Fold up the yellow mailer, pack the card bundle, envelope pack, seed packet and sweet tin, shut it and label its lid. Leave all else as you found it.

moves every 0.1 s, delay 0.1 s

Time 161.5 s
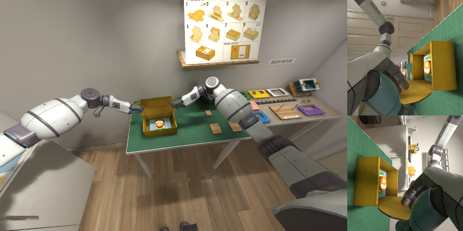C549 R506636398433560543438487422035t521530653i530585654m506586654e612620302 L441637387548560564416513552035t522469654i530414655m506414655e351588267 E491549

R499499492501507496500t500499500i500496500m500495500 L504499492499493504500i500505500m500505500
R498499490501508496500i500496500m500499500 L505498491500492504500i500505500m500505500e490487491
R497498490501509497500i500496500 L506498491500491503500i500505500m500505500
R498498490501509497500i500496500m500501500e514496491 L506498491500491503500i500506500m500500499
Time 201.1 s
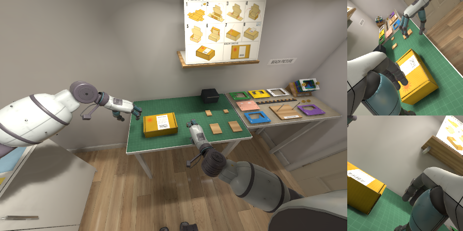C549 R526652350488579561486438577060t521518653i530597655m506598655e638629240 L436630360495598520402500479061t521483653i530401655m506402654e346585258 E491549

done
